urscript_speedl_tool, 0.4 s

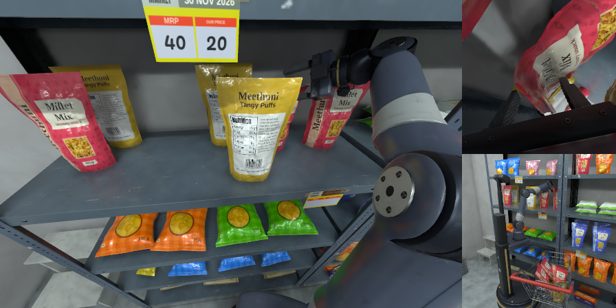R 176 125 512, -75 36 55, -1 83 -56, 70. Base. Head 13 38. Camera 1616, 0 61 79, 100 0 0

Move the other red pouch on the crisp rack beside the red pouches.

speedl(in_tool([-0.046, 0.074, -0.035, 0.00, 0.00, 0.00]), a=5)
rq_move(93)
set_base([0.000, 0.000, 0.000])
set_head([0.00, 0.00])
